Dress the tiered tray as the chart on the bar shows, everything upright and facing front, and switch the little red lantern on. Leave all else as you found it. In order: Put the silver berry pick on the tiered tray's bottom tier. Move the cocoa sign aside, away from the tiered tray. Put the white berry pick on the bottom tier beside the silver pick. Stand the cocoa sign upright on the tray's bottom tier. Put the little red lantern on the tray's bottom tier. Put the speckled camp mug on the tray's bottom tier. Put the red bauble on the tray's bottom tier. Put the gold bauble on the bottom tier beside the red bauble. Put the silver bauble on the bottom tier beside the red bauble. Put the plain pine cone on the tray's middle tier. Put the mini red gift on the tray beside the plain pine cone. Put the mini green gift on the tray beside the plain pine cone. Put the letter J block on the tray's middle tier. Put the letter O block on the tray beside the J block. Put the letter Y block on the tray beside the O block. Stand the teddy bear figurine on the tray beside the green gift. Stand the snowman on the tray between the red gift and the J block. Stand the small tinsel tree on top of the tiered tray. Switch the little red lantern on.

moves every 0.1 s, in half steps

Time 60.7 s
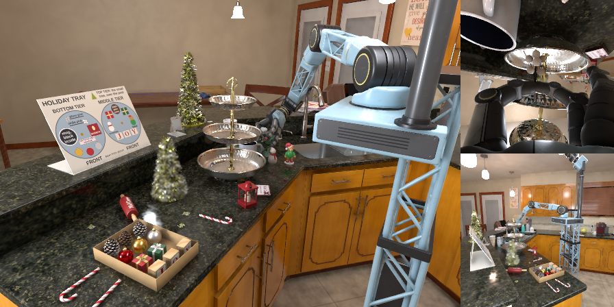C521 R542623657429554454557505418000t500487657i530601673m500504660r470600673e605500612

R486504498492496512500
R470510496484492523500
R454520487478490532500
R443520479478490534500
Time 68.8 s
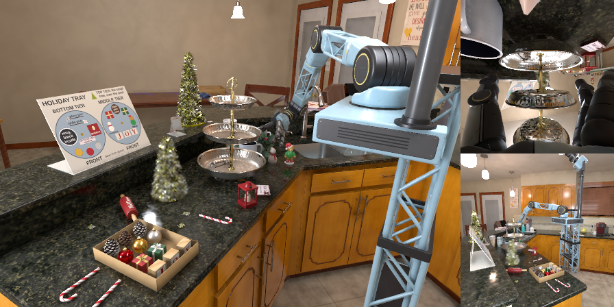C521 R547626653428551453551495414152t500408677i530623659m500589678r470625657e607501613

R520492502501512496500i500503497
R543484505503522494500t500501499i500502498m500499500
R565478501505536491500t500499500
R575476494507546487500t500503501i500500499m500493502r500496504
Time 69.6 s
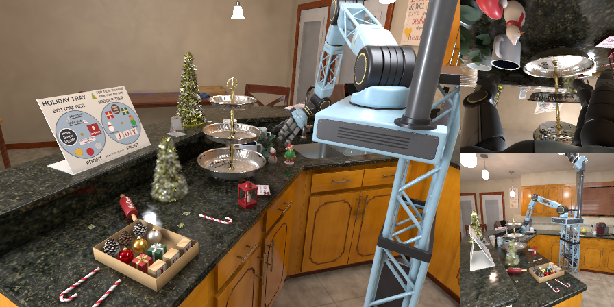C521 R566620652423563494504496400148t500413676i530621661m500584679r470623658e623471604

R536494462500552480500t500504500m500497500
R527498460498550482500t500502501i500503498m500496501r500501499e533440465
R516500460497544483500t500501500i500504497m500499500r500503497e542456471
R515502461495540485500t500502500m500501500r500503497e519464477
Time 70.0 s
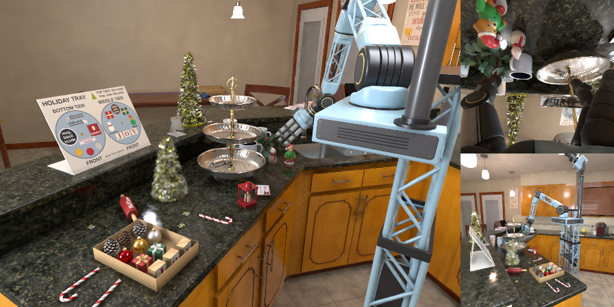C521 R574620643436573523464498407141t500415677i530623659m500580679r470621660e631458597

R509502464494536486500i500500499m500496501r500502498e464464483
R503506462491536486500t500500499i500501499m500501499r500503497e428466486
R500506462491538486500t500502499i500502498m500497499
R505506460491542486500t500504500m500498499
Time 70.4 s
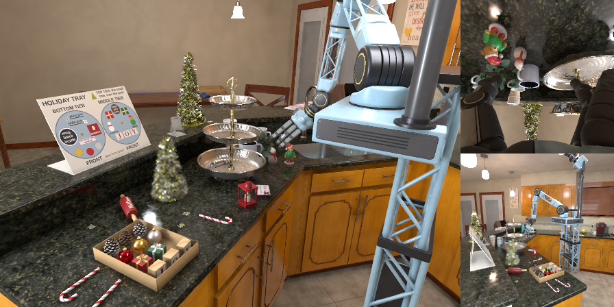C521 R576621636452581534440498420138t500417676i530622660m500579678r470621661e620452594

R505506457488546486500m500496500
R502508452486550486500t500504500m500496500
R500508448484552488500t500503500
R499508446483554492500t500503500m500496500
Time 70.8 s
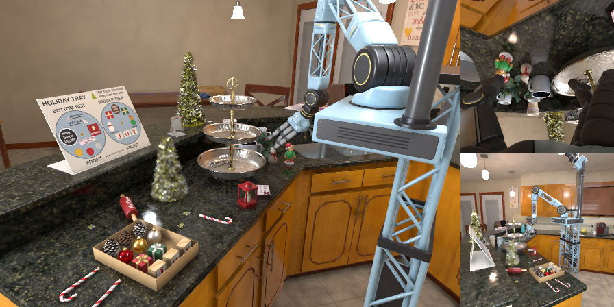C521 R578623627469587539419497442130t500422676i530622660m500575678r470621661e600447589

R497508448482556496500t500503500
R496506449482556499500t500503500m500496500
R493506449482554502500t500503500e457490481
R493506449483554506500t500503500m500497500e474492486
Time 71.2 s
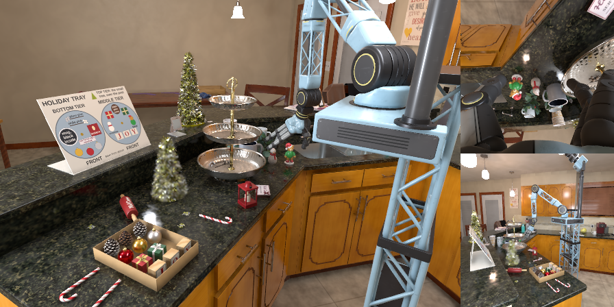C521 R578624614487593535402492483121t500426676i530622660m500570678r470621661e588445585

R492506451483554509500t500503500e491494492
R489504451483554512500t500499500m500497500e506496497
R486504451483552515500t500503500i500500499m500492501r500501499e518496504
R485504452483552517500t500502500i500503497m500499500r500504496e529500511
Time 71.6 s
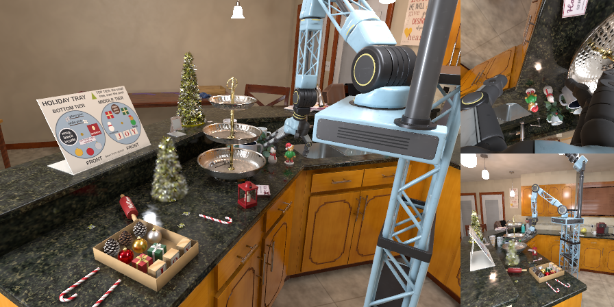C521 R577625605491595529403485518117t500427676i530622660m500568678r470620661e588444584

R485506452485552519500i500505496m500502500r500505496e540506516
R482508455485552519500i500503497r500505496e549512521
R480512454484550520500i500504496r500505496
R481514457481550520500
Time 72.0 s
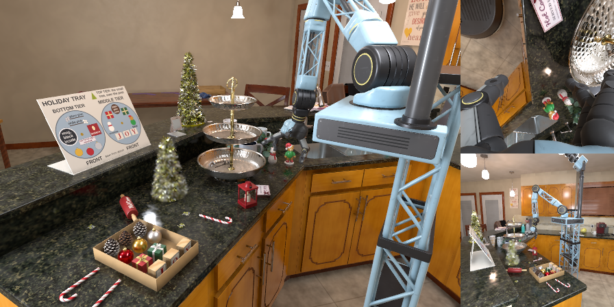C521 R572627594488597522422477559116t500429676i530623658m500568678r470624658e597446588

R481518459481550520500r500501499
R482524461479550522500
R482532461479550522500
R484538465478548520500
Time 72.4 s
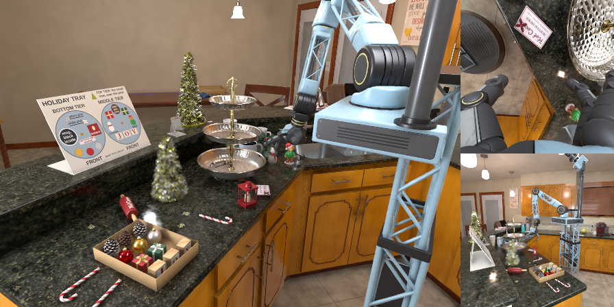C521 R568632585481597514453479585115t500429676i530625656m500568678r470625657e611455596

R484548465476548522500
R482556466478548523500
R481564468481546523500e606628545
R478566474484540520500e579626536
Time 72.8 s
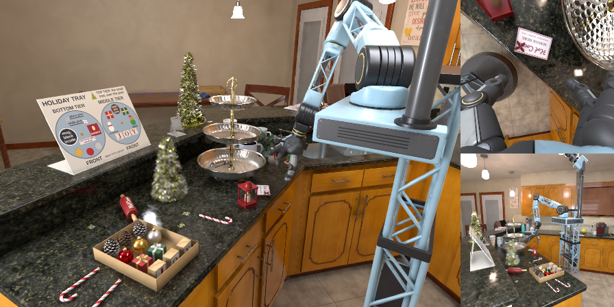C521 R565643578471595507488489599115t500429676i530625656m500568678r470625657e630476606

R475558479488530516500e561610525
R480544486492520512500e548584516
R491524492496510507500e531546508
hold
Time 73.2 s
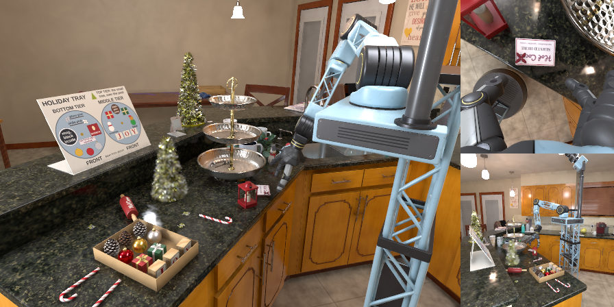C521 R560652574465593506504495600115t500429676i530625656m500568678r470625657e639493609

hold
hold
R500500500
hold
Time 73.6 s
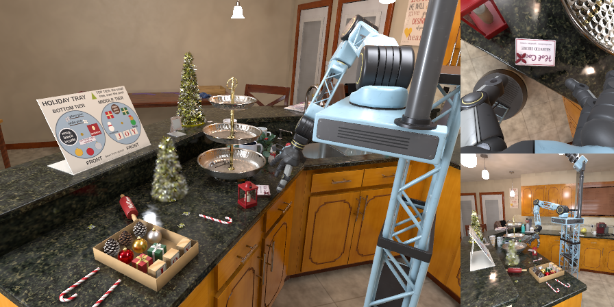C521 R560653574464593506505495600115t500429676i530625656m500568678r470625657e640494609

hold
R483518498497504503500
R467536497496506504500
R459542497496502504500
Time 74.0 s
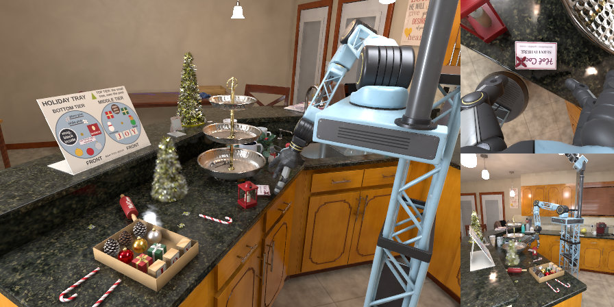C521 R557656574463593505507497600115t500429676i530625656m500568678r470625657e639499611

R460532501
R467522499500498500500
R479514499500498500500
R490508499500498500500
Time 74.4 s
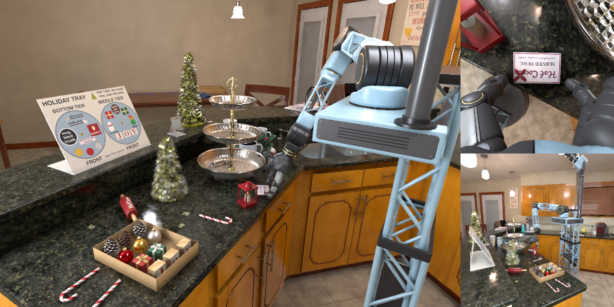C521 R551661574462592504506498600115t500429676i530625656m500568678r470625657e633505613

hold
R500500500
hold
hold
R501502501
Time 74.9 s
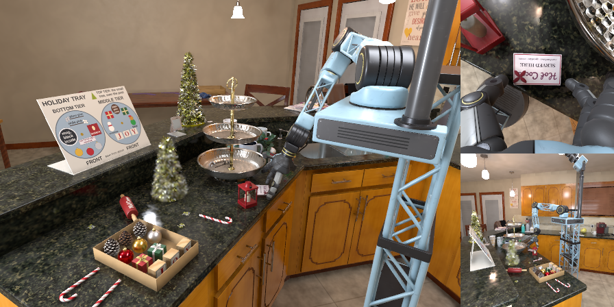C521 R550662574462592504505498600115t500429676i530625656m500568678r470625657e632506613

R500504500
R500506500
hold
R500504500
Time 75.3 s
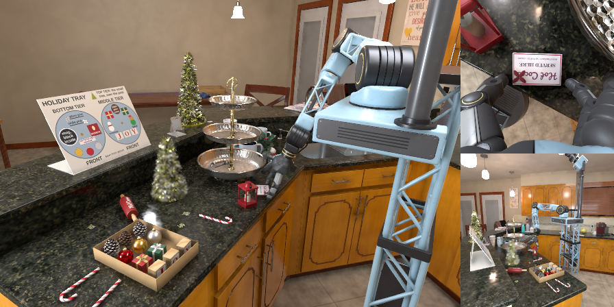C521 R550663574462592504505498600115t500429676i530625656m500568678r470625657e632507613

R500504500
R500506500
R500500500
hold
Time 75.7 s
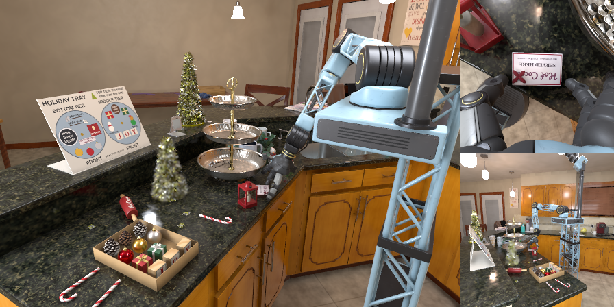C521 R550664574462592504505498600116t500429676i530625656m500568678r470625657e632507613

hold
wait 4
Rt500500499
R500498500t500501500m500499500
Rt500505500m500495500
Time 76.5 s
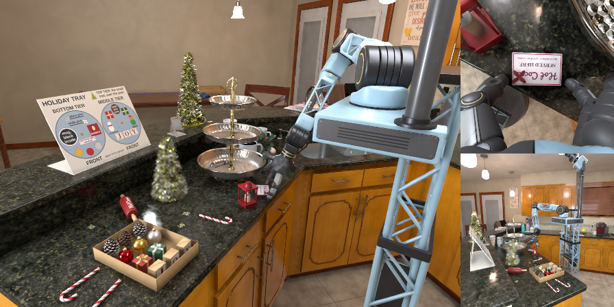C521 R550663574462592504505498600115t500430676i530625656m500568678r470625657e632507613

Rt500508500m500492500
Rt500511500m500490500
Rt500509500m500489500
Rt500507500m500495500
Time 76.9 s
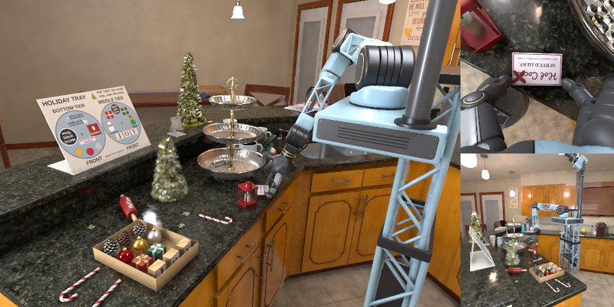C521 R550663574462592504505498600097t500438676i530625656m500559678r470625657e632507613

Rt500495500i500499501
Rt500500501i500496504m500490500r500497503
Rt500505501i500493506m500483500r500493506
Rt500510500i500493506m500483499r500493506
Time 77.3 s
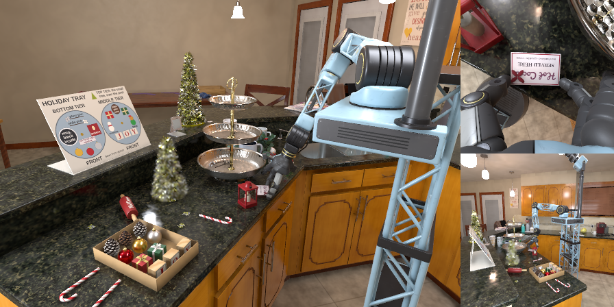C521 R550663574462592504505498600095t500436676i530620661m500555678r470621661e632507613

Rt500516499i500492506m500481498r500492506
Ri500492506r500492506
R501500499i500492506r500492506
R503496497t500513500i500492505m500480498r500492505
